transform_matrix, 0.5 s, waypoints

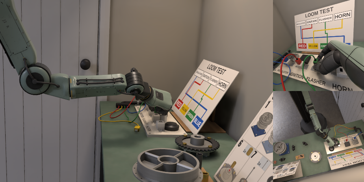R 747 -56 72, 33 65 -69, 90 -43 3, 5, tips 21 39 148, 22 73 150, 9 54 76, -14 52 68. Base. Camera -59 -1164 431, 52 83 -20, 85 -52 5
matrix: 0.279 0.903 0.326 0.747 0.632 -0.428 0.646 -0.056 0.723 0.026 -0.691 0.072; gripper: 0.005; thumb: 0.021 0.039 0.148; index: 0.022 0.073 0.150; middle: 0.009 0.054 0.076; ring: -0.014 0.052 0.068
base: 0.000 0.000 0.000

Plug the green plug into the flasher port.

matrix: 0.273 0.910 0.311 0.746 0.635 -0.413 0.653 -0.053 0.723 0.019 -0.691 0.060; gripper: 0.000; thumb: 0.024 0.061 0.140; index: 0.025 0.051 0.141; middle: 0.008 0.053 0.077; ring: -0.014 0.051 0.068
